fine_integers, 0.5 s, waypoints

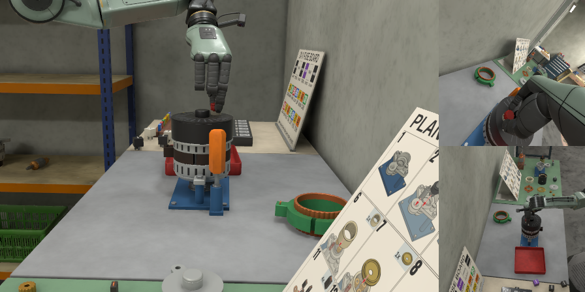R 640 -170 196, 1 0 -100, -31 -95 0, 13, tips 19 33 149, 21 78 150, 8 53 89, -13 48 80. Base. Camera 237 -950 323, 45 86 -25, 89 -46 2
63956,-17047,19647,31023,-4856,112,1271,1904,3339,14906,2089,7751,15042,817,5288,8914,-1315,4823,7950,0,0,0

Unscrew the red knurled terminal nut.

63940,-17069,19686,31201,-3475,-6,0,2128,4900,14465,2328,6268,14554,816,5193,8538,-1315,4823,7551,-1,0,0
